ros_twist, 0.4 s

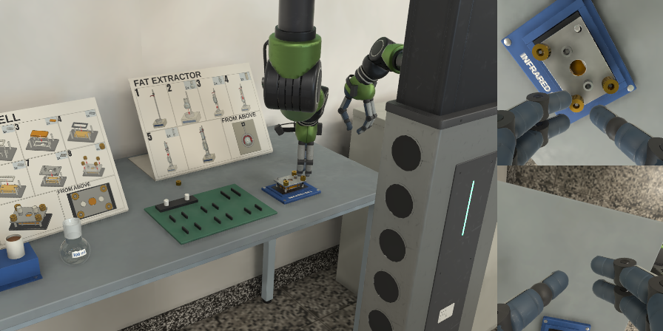R 389 -290 142, 0 0 -100, -95 -32 0, 20, tips 0 -19 146, 12 18 146, -12 18 146. L 365 -76 67, 0 0 -100, 80 -60 0, 16, tips 0 17 146, 12 -16 146, -12 -16 147. Base. Camera -678 854 681, 75 -53 -40, -57 -82 2

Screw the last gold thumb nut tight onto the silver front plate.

right_twist: {linear: {x: 0.000, y: 0.000, z: 0.000}, angular: {x: 0.00, y: 0.00, z: 0.00}}
right_gripper: {position: 0.020}
right_thumb: {thumb_x: 0.000, thumb_y: 0.000, thumb_z: 0.000}
right_index: {index_x: 0.000, index_y: 0.000, index_z: 0.000}
right_middle: {middle_x: 0.000, middle_y: 0.000, middle_z: 0.000}
left_twist: {linear: {x: 0.106, y: 0.133, z: 0.042}, angular: {x: 0.00, y: 0.00, z: 0.68}}
left_gripper: {position: 0.019}
left_thumb: {thumb_x: 0.000, thumb_y: 0.003, thumb_z: 0.000}
left_index: {index_x: 0.000, index_y: -0.004, index_z: -0.001}
left_middle: {middle_x: 0.000, middle_y: -0.004, middle_z: -0.001}
cmd_vel: {linear: {x: 0.000, y: 0.000}, angular: {z: 0.000}}
